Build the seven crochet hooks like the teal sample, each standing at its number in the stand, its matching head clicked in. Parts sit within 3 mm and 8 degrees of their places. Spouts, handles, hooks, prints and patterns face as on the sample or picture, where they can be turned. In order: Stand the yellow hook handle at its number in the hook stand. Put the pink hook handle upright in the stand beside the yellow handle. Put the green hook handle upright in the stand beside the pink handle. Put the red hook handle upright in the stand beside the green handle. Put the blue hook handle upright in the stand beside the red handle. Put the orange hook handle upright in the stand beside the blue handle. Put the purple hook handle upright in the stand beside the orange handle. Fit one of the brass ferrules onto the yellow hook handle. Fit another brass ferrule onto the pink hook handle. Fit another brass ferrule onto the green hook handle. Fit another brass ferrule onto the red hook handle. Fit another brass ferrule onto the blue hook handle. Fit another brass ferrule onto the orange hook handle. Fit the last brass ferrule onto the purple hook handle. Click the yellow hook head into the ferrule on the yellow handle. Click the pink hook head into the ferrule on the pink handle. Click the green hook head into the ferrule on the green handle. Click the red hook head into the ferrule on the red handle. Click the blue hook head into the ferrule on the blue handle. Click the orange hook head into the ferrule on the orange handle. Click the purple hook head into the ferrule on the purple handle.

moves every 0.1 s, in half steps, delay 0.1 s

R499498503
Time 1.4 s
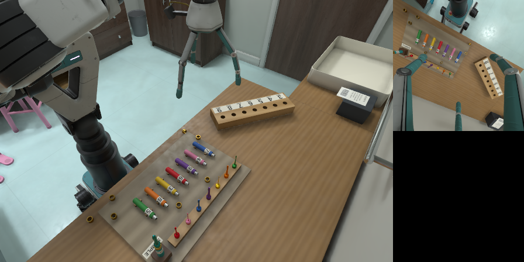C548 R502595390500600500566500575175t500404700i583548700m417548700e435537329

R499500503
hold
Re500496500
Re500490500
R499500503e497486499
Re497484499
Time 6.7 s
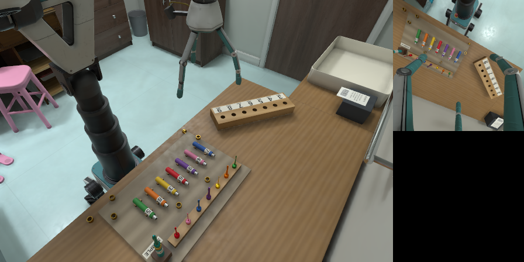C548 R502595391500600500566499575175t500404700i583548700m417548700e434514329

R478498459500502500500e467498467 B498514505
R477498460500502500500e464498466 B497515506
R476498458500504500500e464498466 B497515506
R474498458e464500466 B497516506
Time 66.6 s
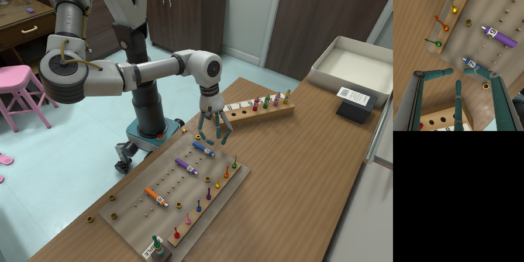C548 R516664392517597485424522561030t500478699i519511700m481510700e419579371

R475506462521500522500
R485502478514500514500
R490500491
hold
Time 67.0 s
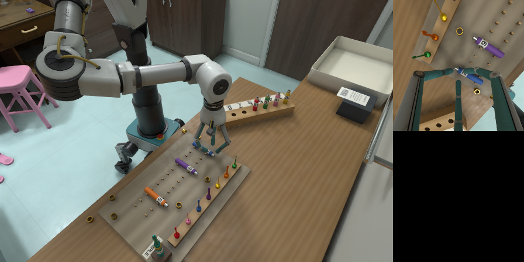C548 R510666384501600500422501563030t500478699i519511700m481510700e420576370

hold
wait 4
R501508502
R500520500
R500532500
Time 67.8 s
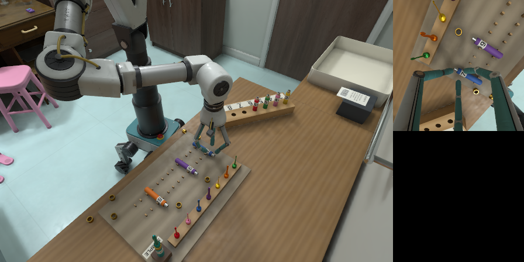C548 R510666384500600500422500563030t500478699i519511700m481510700e420576370

R500534500
R499530503
R499522503
hold
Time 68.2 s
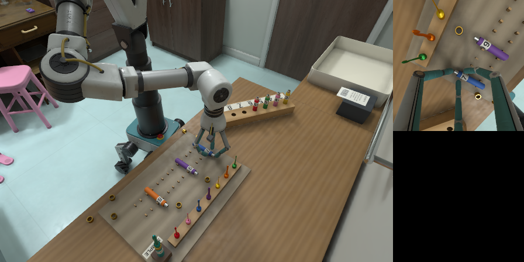C548 R510671384500600500422500563030t500478699i519511700m481510700e421578371

hold
hold
hold
Rt500504500i495497500m506497500
hold
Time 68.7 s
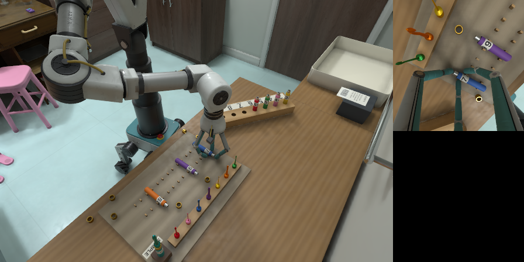C548 R510674384500600500422500563030t500478699i519511700m481510700e421579371

Ri495497500m506497500
Rt500502500i494497500m506496500
Rt500503500i494497500m507496499
Rt500504500i494497500m508496499
Rt500505499i492496499m510495497
Rt500505498i490495497m511496496
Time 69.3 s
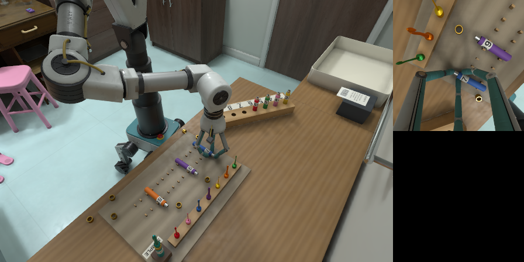C548 R510673384500600500422500563020t500482700i514508701m487507701e421579371

Rt500506498i489496497m511496497
Rt500506498
hold
hold
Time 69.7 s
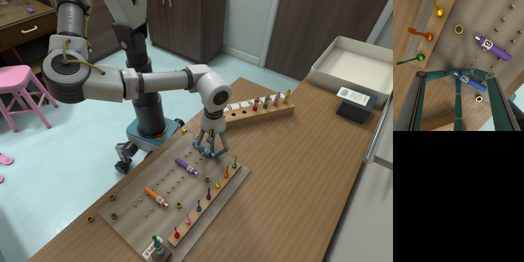C548 R510673384500600500422500563019t500482700i513507701m487507701e421579371

R499488503
R499474503497500499500
R500454504490500491500
R500440511482500481500
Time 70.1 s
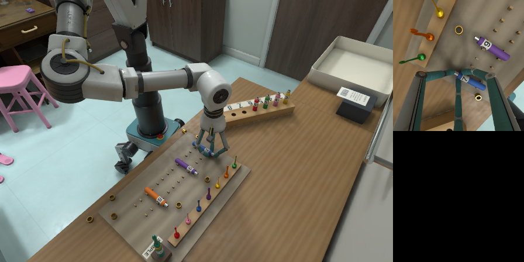C548 R510671384501600500422501562018t500483699i513508702m487507702e421578371

R503424525472500470500
R509414541466500459500
R522416560459500453500
R531424572459500451500
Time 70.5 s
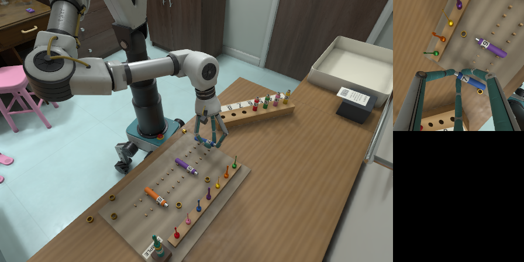C548 R512659386518597484424524561018t500483699i513508702m487507702e414575369

R542436585458500449500
R546448592458500449500
R552458594457502448500e553574534
R553466598457500448500
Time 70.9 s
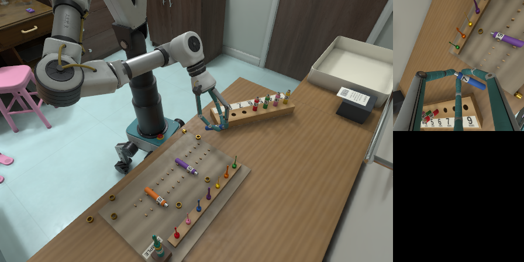C548 R520649398544582462436558551018t500483699i513508702m487508702e415582371

R555472597457500448500
R556478599457500448500
R557480598457500446500
R557484598457500446500
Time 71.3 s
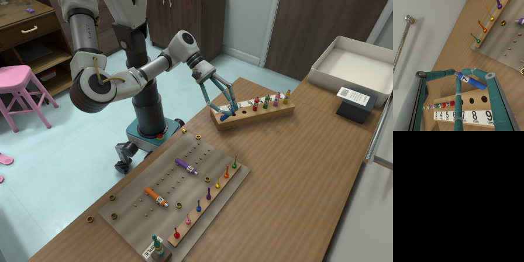C548 R530643413564555446457584534018t500483699i513508702m487508702e427596380

R557488596457500448500e584570584
R555494591459500451500
R548506578465500457500e558558583
R538516563470498464500e530556574
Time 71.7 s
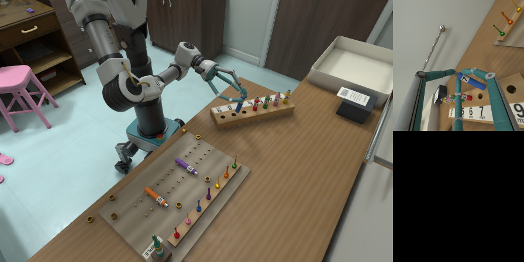C548 R540639427575520436485598512018t500483699i513508702m487508702e442609395

R522522541480498473500e506548556
R511522524486498484500e492534535
R503514509493498492500
R501506504
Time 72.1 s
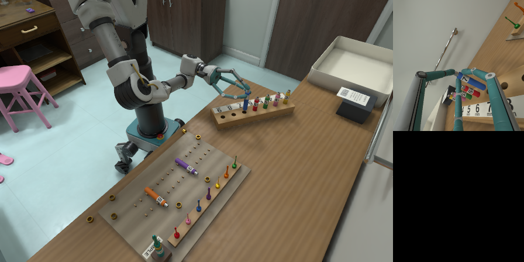C548 R545642434576501435499600501018t500483699i513508702m487508702e445618406

hold
hold
hold
hold
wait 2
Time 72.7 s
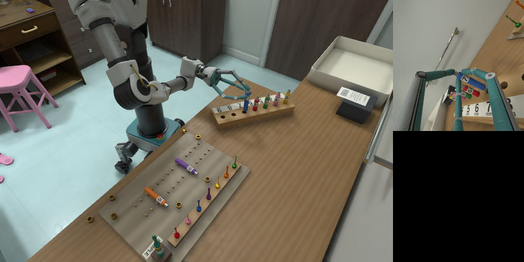C548 R545642434577500436500600500018t500483699i513508702m487508702e444619407

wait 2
R501500502501500502500
R502502499504500505500
R502504499507500508500
R502508499508500510500
R501516502
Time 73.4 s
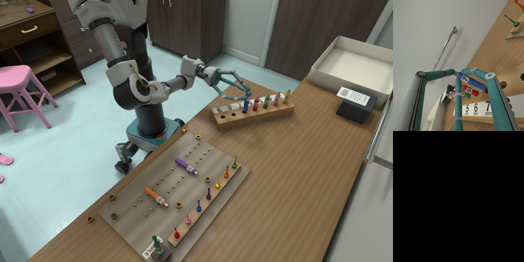C548 R545643433577504436497600502018t500483699i513508702m487508702e444619406

R501524502
R499528503
R499530503
R499530503
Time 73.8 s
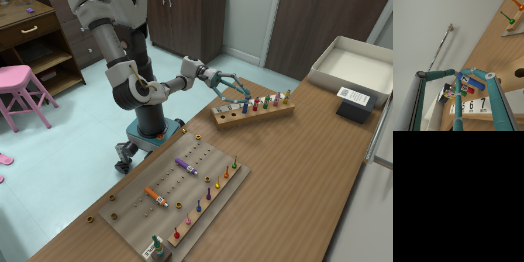C548 R545647433577507436495600504018t500483699i513508702m487508702e443619407

R499530503
R499526503
R499518503
hold
